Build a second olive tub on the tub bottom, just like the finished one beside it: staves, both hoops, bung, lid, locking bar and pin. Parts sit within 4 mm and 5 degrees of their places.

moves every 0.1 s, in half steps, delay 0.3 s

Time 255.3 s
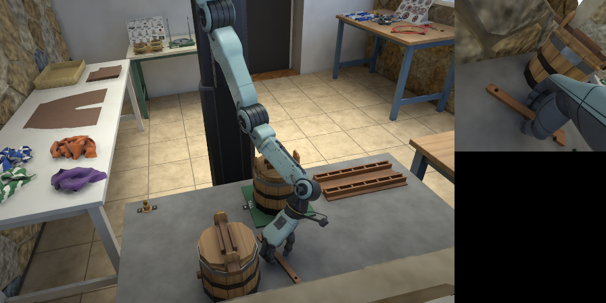C534 R532732426500600500412500452034t520529649i530582650m508582650r487548580e516642514

Rt500505500i500496500m500496500
Rt500506500i500496500m500496500
Rt500507499i500496500m500496500
Rt500507499i500496500m500496500
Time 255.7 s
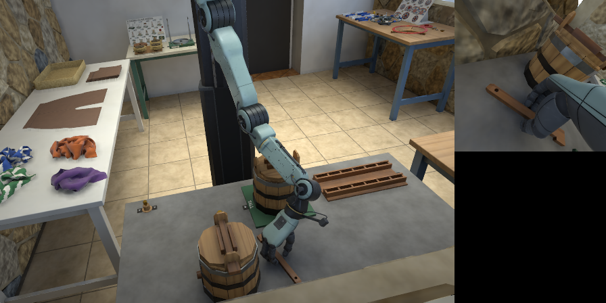C534 R532732426501600500412500452027t519531649i530577650m508577650r487548580e516642514

Rt500507499i500496500m500495500
Ri500495500m500495500
Ri500498499m500498499
Rt502518494i499493497m500494496r500500497
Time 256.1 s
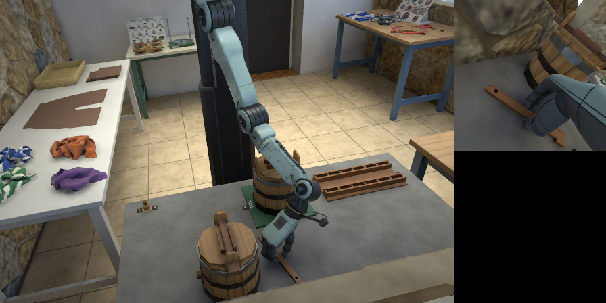C534 R532732426501600500412500452017t519536649i531573650m508572650r487548580e516642514

Rt503529489i498488495m499489494r500500496
Rt503532488i498487495m499487494
Ri497485495m499486494r500500496
hold
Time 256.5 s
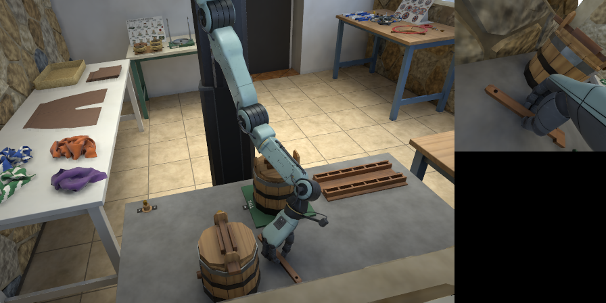C534 R532732426500600500412500452014t520539648i531572649m508572649r487549577e516642514

Rr500500497
Rr500501497
hold
R499498501r500501497
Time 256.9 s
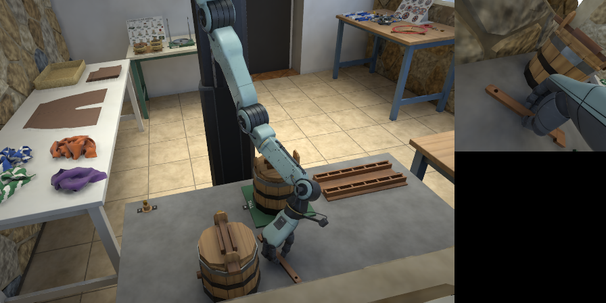C534 R532732426500600500412500452014t519538648i530571650m508571649r487549573e516642514

R499490501
R500474500r500501497
R501456499
R500436497
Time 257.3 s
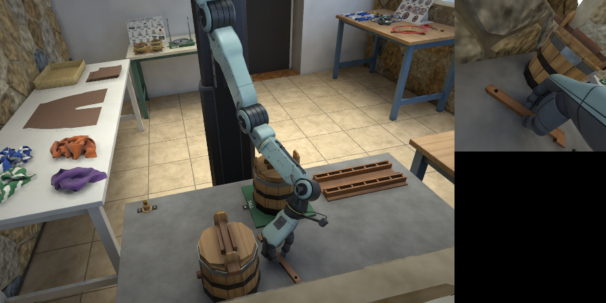C534 R531730427500600500412500452014t519539648i530572650m508572649r487550570e516643515

R496422496501498501500r500501499
R490410490501492501500
R485402487501488501500
R476396484503486503500
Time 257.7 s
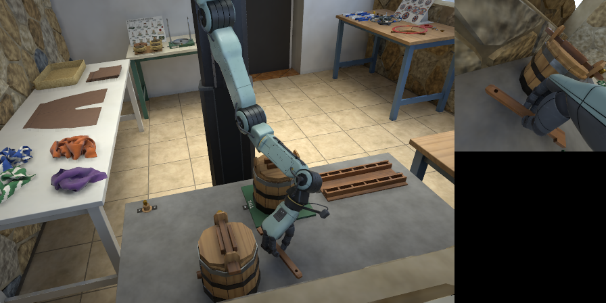C534 R531717426500600500413500451014t519539648i530572650m508572649r487551568e513645518

R471396481503480503500
R462400481504476501500
R451404481504476499500
R439408481506476494500
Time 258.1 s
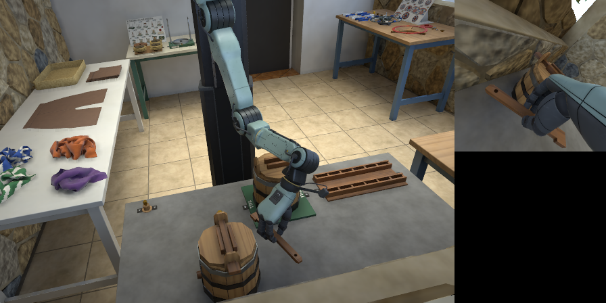C534 R527695423499600501419500441014t519539648i530572650m508572649r487551567e510647520

R432416479509476492500
R428424475507478490500
R430432473506482492500
R440446475504486493500
